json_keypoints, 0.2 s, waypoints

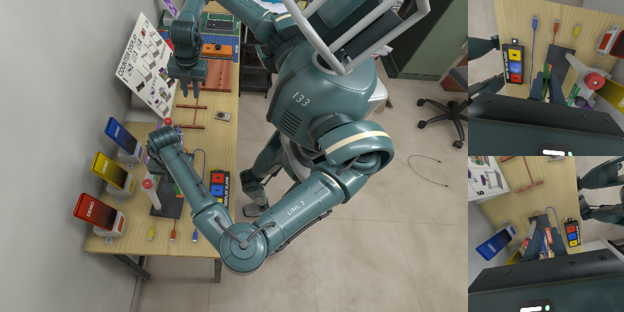R 359 -188 288, -1 1 -100, -94 34 1, 23. L 451 74 193, -1 0 -100, 94 -35 -1, 13. Base. Camera 409 456 906, -18 -51 -84, -97 24 6
{"right": {"points": [360.6, -188.9, 407.6, 379.4, -195.3, 287.3, 339.5, -180.7, 287.8]}, "left": {"points": [452.2, 73.3, 312.8, 467.2, 68.0, 192.7, 435.8, 79.6, 192.9]}, "base": [0.0, 0.0, 0.000]}

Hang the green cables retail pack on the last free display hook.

{"right": {"points": [360.9, -189.0, 407.6, 379.5, -195.4, 287.3, 339.6, -180.8, 287.9]}, "left": {"points": [462.4, 69.9, 312.3, 476.6, 64.3, 192.2, 446.8, 75.1, 192.4]}, "base": [-0.1, -0.1, 0.000]}
